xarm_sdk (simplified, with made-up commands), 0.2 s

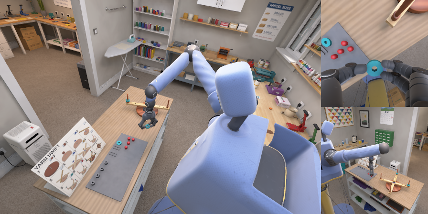R 584 -185 154, 0 0 -100, -35 -94 0, 31, tips 0 -29 158, 15 25 160, -15 25 160. Base. Camera 89 475 1093, 40 -65 -65, -78 -61 13
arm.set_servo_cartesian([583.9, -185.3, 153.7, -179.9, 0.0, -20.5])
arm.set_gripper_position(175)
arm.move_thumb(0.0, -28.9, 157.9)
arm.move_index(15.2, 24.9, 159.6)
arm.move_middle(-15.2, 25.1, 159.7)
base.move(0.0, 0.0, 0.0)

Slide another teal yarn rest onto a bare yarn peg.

arm.set_servo_cartesian([587.9, -238.8, 163.6, -180.4, -0.1, -20.5])
arm.set_gripper_position(93)
arm.move_thumb(0.0, -24.8, 156.6)
arm.move_index(15.2, 21.2, 158.4)
arm.move_middle(-15.2, 21.2, 158.4)
